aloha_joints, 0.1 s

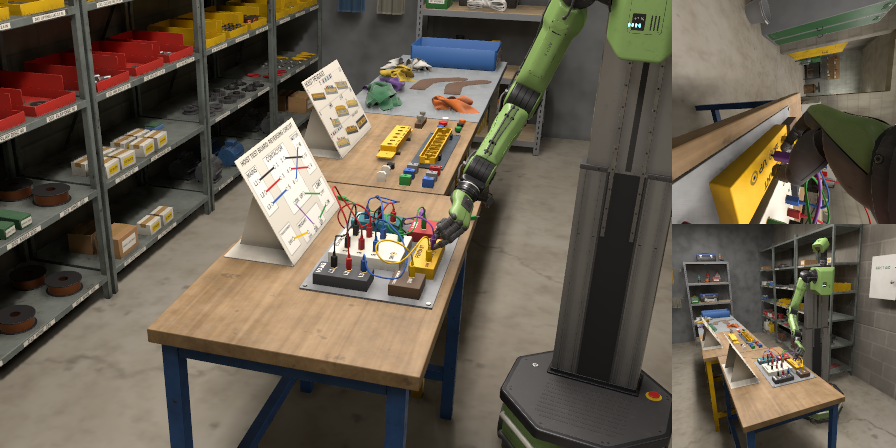R joints -11 21 76 -11 -32, 443 -377 862, 39 -59 -71, 85 53 2, 12, tips 15 27 124, 15 66 125, 6 43 74, -10 40 66. Torso joints 922. Base. Camera 2150 201 1676, -82 -41 -40, -46 89 1
[-0.194, 0.370, 1.330, -0.184, -0.565, 0.13, 0.015, 0.027, 0.124, 0.015, 0.066, 0.125, 0.006, 0.043, 0.074, -0.010, 0.040, 0.066, 0.922, 0.000, 0.000, 0.000]

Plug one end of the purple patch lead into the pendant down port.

[-0.194, 0.366, 1.340, -0.201, -0.573, 0.13, 0.015, 0.027, 0.124, 0.015, 0.067, 0.125, 0.006, 0.043, 0.074, -0.010, 0.040, 0.065, 0.922, 0.000, 0.000, -0.001]
